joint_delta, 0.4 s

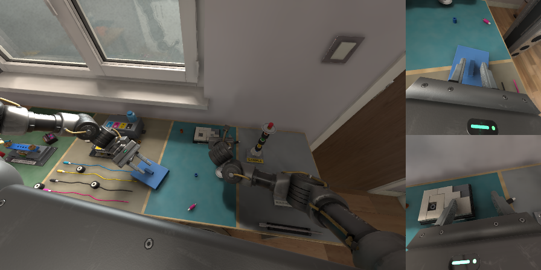R joints 42 6 -90 85 43 -71 -139, 593 19 47, 82 6 -57, 11 -99 6, 78. L joints 81 65 -129 100 -26 41 -159, 347 319 62, -22 -79 -57, -96 26 0, 34. Torso joints 748. Base. Head 12 53. Camera 122 16 676, 59 12 -80, 21 -98 0

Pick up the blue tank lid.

R500499501498498499499500 L465480505481526493499500 B500500500
